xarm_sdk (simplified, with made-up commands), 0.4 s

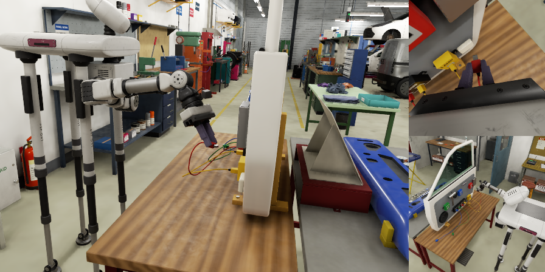R 749 -461 244, 52 -26 -81, -44 -90 1, 19. Base. Camera 911 -1401 546, -18 94 -28, 98 20 4
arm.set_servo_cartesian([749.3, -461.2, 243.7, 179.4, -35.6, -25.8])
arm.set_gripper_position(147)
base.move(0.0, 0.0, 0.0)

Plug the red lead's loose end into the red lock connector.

arm.set_servo_cartesian([768.8, -420.5, 301.3, 179.8, -35.3, -7.8])
arm.set_gripper_position(0)
base.move(-0.1, 0.0, 0.0)
